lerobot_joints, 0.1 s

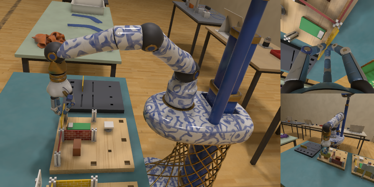R joints -38 52 -46 75 36 71 -10, 593 112 96, -6 -1 -100, 100 -2 -6, 1, tips 0 -11 147, 5 4 146, -5 4 146. Torso joints 497. Base. Camera 497 920 692, -22 -83 -51, -98 17 15
{"j1.pos": -37.8, "j2.pos": 52.0, "j3.pos": -45.9, "j4.pos": 75.5, "j5.pos": 36.4, "j6.pos": 71.0, "j7.pos": -9.5, "grip.pos": 1, "thumb_x.pos": 0.0, "thumb_y.pos": -11.2, "thumb_z.pos": 146.6, "index_x.pos": 5.5, "index_y.pos": 4.3, "index_z.pos": 145.8, "middle_x.pos": -5.4, "middle_y.pos": 4.4, "middle_z.pos": 145.7, "t1.pos": 497.0, "forward.pos": 0.0, "left.pos": 0.0, "turn_left.pos": 0.0}

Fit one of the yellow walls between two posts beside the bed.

{"j1.pos": -37.6, "j2.pos": 52.6, "j3.pos": -45.4, "j4.pos": 75.9, "j5.pos": 36.7, "j6.pos": 70.0, "j7.pos": -9.7, "grip.pos": 3, "thumb_x.pos": 0.0, "thumb_y.pos": 4.0, "thumb_z.pos": 138.2, "index_x.pos": -10.5, "index_y.pos": -6.1, "index_z.pos": 134.0, "middle_x.pos": 10.9, "middle_y.pos": -6.3, "middle_z.pos": 133.9, "t1.pos": 497.0, "forward.pos": 0.1, "left.pos": -0.2, "turn_left.pos": 0.0}
